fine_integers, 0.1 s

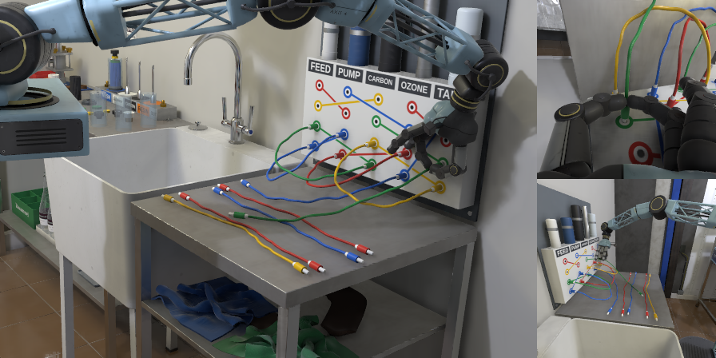R 948 -83 991, -6 39 -92, -26 88 40, 0, tips 0 -12 158, 30 95 176, 0 10 161, -30 95 176. Base. Camera -32 -1335 1436, 40 87 -30, 91 -40 5
94755,-8281,99068,4294,-30378,-6390,0,0,-1240,15837,3034,9464,17600,0,1029,16077,-3034,9488,17636,0,0,0

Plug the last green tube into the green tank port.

95029,-8232,99344,4296,-30435,-6393,0,0,863,14258,3034,9476,17600,0,-2285,13369,-3034,9480,17642,13,0,3
